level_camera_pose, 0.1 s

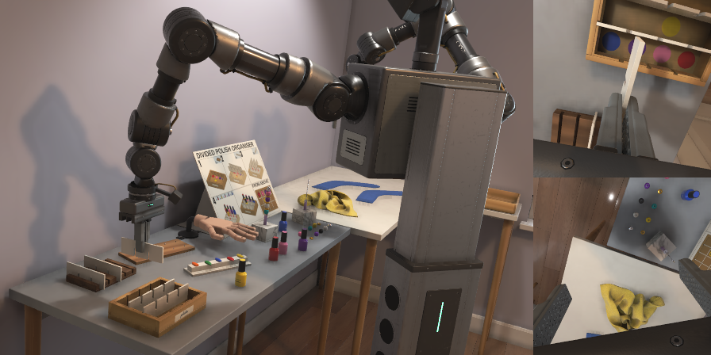R 320 241 1942, 0 100 -1, -99 0 -10, 110. L -249 495 1274, 4 100 -2, -46 0 -89, 3. Base. Camera 628, 2 23 97, 99 -10 0
R580560735500600499401500490110 L438624569504600498454500411003 B500500500

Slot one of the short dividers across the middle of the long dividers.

R580560736 L447626558506600497454500411000
